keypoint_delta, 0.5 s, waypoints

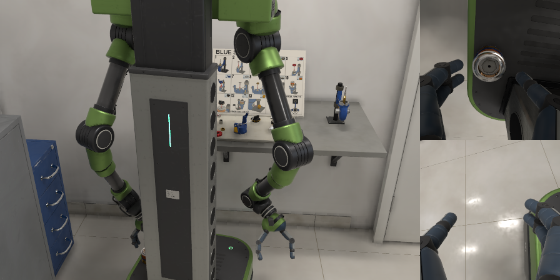R 239 1109 1259, 2 71 -70, -98 14 11, 100, tips 0 -59 145, 12 58 147, -12 58 147. L -263 1229 1461, 0 100 0, 97 0 -23, 77, tips 0 48 146, 12 -46 147, -12 -46 147. Base. Camera 1567, 0 45 89, 100 0 0

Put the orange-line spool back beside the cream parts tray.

R500500500505500499496501500t500500500i500500499m500500499 L500533499483500505517500497t500492500i500507500m500507500
